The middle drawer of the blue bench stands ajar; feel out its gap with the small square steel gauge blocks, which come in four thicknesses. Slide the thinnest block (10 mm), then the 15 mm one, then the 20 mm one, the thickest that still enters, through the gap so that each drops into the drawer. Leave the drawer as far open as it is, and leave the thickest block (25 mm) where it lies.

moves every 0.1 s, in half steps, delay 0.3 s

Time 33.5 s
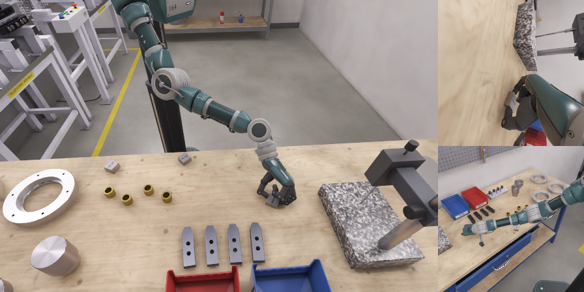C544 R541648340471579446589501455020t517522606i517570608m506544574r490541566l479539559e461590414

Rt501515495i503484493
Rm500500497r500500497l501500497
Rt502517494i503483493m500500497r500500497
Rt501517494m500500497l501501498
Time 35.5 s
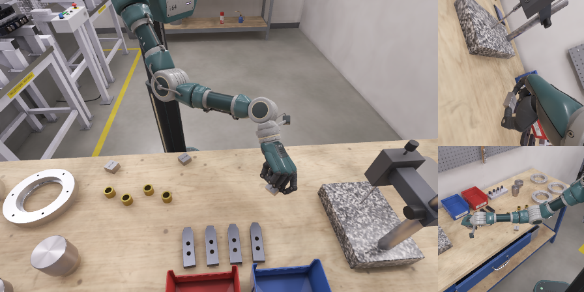C544 R538631343483594470557485419018t518523607i517568608m506545563r490542556l478541551e457594417

R453500555495526474500
R453500555495528474500
R452500553495528474500
R453500555497526475500
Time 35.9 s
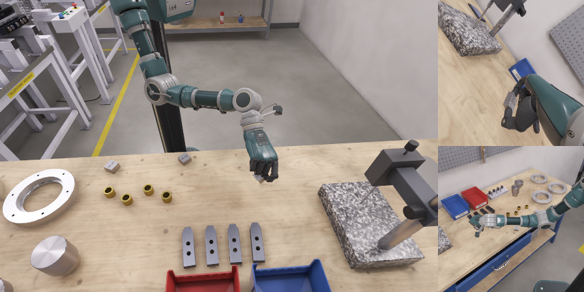C544 R529630353496596471536474410018t518523607i517568608m506545563r490542556l478541551e447603427

R453500555498526474500e459524555
R452500553497528472500e450518537
R453502555495528474500e442512519
R455502553497526475500e440506510
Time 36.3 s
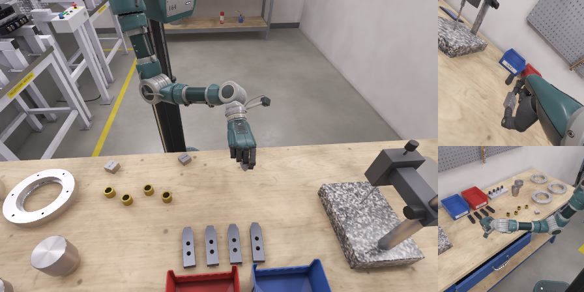C544 R519631364509594468511467406018t518523607i517568608m506545563r490542556l478541551e438610440

R455502553498526474500e442502506
R453502555497526472500e444500505
R455502556497526472500e447500502
R455502556498526474500e455500513
